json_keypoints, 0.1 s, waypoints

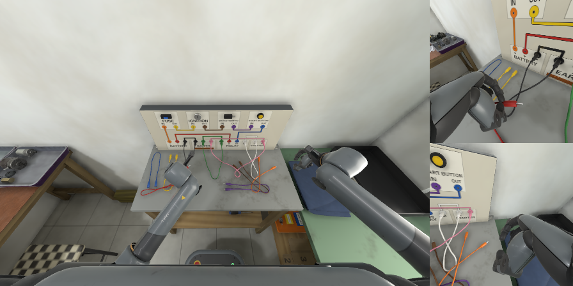R 475 -351 168, 12 35 -93, 82 -56 -10, 11, tips 18 27 107, 26 65 109, 6 44 75, -13 40 67. L 492 161 68, 28 -30 -91, -45 -88 15, 0, tips 16 -37 107, 24 -52 109, 6 -44 67, -13 -42 60. Base. Head 0 49. Camera 128 0 698, 66 0 -75, 0 -100 0
{"right": {"points": [460.7, -392.9, 279.4, 462.5, -342.4, 169.5, 487.8, -359.8, 166.2], "thumb": [17.7, 27.0, 107.3], "index": [25.6, 65.2, 108.9], "middle": [5.6, 43.5, 74.9], "ring": [-13.1, 40.0, 66.8]}, "left": {"points": [457.8, 196.6, 177.1, 487.2, 152.3, 69.1, 496.2, 169.9, 66.1], "thumb": [16.5, -37.5, 107.5], "index": [24.4, -52.0, 109.0], "middle": [5.6, -44.2, 67.3], "ring": [-13.4, -41.6, 60.3]}, "base": [0.0, 0.0, 0.000], "head": [0.002, 0.850]}

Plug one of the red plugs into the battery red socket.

{"right": {"points": [460.7, -392.9, 279.5, 462.4, -342.1, 169.7, 487.7, -359.5, 166.4], "thumb": [17.7, 26.9, 107.3], "index": [25.4, 65.4, 108.5], "middle": [5.6, 44.1, 75.7], "ring": [-13.3, 39.9, 66.5]}, "left": {"points": [475.3, 206.8, 180.7, 518.2, 166.0, 75.8, 522.5, 186.1, 71.8], "thumb": [18.5, -44.7, 104.1], "index": [24.4, -45.5, 104.5], "middle": [5.6, -44.8, 65.7], "ring": [-13.3, -42.2, 58.6]}, "head": [0.004, 0.851]}
